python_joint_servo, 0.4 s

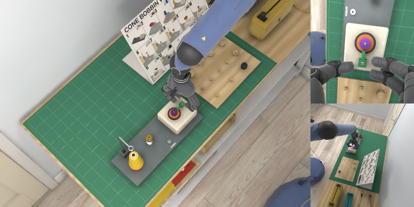R joints 121 21 -142 103 -42 23 -170, 779 -140 955, -4 7 -100, 92 -38 -6, 33, tips 0 -29 159, 15 27 160, -15 27 161. Torso joints 717. Base. Camera 603 507 2366, 18 -39 -90, -95 -30 -6
arm.servo_j([2.119, 0.370, -2.481, 1.792, -0.741, 0.405, -2.972])
arm.gripper.move(0.033)
arm.move_thumb(0.000, -0.029, 0.159)
arm.move_index(0.015, 0.027, 0.160)
arm.move_middle(-0.015, 0.027, 0.161)
torso.move(0.717)
base.move(0.000, 0.000, 0.000)

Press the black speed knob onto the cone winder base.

arm.servo_j([2.195, 0.541, -2.493, 2.130, -0.730, -0.166, -2.817])
arm.gripper.move(0.035)
arm.move_index(0.015, 0.028, 0.160)
arm.move_middle(-0.015, 0.028, 0.160)
base.move(0.000, 0.000, 0.001)
